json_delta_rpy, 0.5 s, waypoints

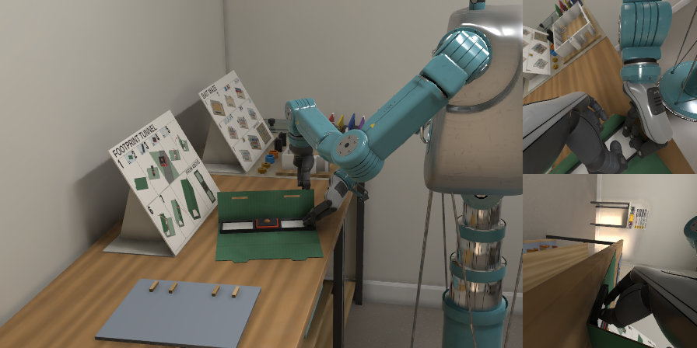R 424 167 18, 72 34 -61, -34 93 12, 1, tips 14 35 124, 16 58 126, 6 44 74. L 434 146 88, -18 40 -90, -38 82 44, 26, tips 16 -18 107, 16 -75 107, 6 -43 74. Base. Camera -154 1827 733, 37 -87 -32, -92 -38 -3

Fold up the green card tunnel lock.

{"right": {"position": {"x": 0.9, "y": -3.1, "z": -5.9}, "rotation": {"roll": -0.3, "pitch": 0.6, "yaw": -0.3}, "grip": 0.05, "thumb": {"thumb_x": 6.9, "thumb_y": -3.8, "thumb_z": 0.9}, "index": {"index_x": -0.7, "index_y": -0.1, "index_z": -0.1}, "middle": {"middle_x": 0.0, "middle_y": 0.0, "middle_z": 0.4}}, "left": {"position": {"x": 0.8, "y": 0.2, "z": 22.4}, "rotation": {"roll": -0.2, "pitch": 0.3, "yaw": 0.0}, "grip": 0.26, "thumb": {"thumb_x": 0.0, "thumb_y": -0.1, "thumb_z": 0.0}, "index": {"index_x": 0.0, "index_y": 2.0, "index_z": 0.0}, "middle": {"middle_x": 0.0, "middle_y": 0.2, "middle_z": 0.0}}}
